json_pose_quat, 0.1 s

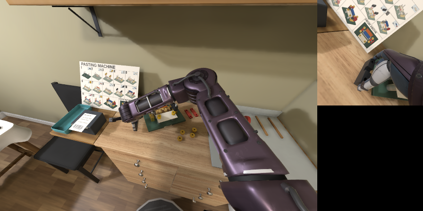R 516 53 58, -1 0 -100, 99 -12 -1, 50, tips 13 -4 105, 13 81 105, 5 37 53, -8 35 47, -18 34 43. Base. Camera 134 -15 525, 72 -12 -68, -16 -99 0
{"arm": {"position": [0.516, 0.053, 0.058], "rotation": [0.006, -0.749, -0.662, 0.004], "gripper": 0.050, "thumb": [0.013, -0.004, 0.105], "index": [0.013, 0.081, 0.105], "middle": [0.005, 0.037, 0.053], "ring": [-0.008, 0.035, 0.047], "little": [-0.018, 0.034, 0.043]}, "base": [0.000, 0.000, 0.000]}

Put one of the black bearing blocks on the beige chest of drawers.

{"arm": {"position": [0.515, 0.053, 0.037], "rotation": [0.004, -0.749, -0.663, 0.003], "gripper": 0.035, "thumb": [0.013, 0.014, 0.106], "index": [0.014, 0.063, 0.106]}}
